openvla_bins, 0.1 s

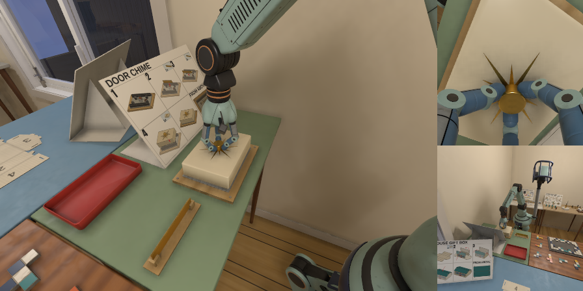R 2 -2 593, 2 78 62, -91 -25 33, 18, tips 0 -14 145, 15 9 146, -16 10 146. Base. Camera 1255, -2 -77 -63

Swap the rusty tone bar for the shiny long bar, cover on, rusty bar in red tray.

128 123 124 128 128 128 56 128 127 129 129 129 130 127 129 130 128 128 128
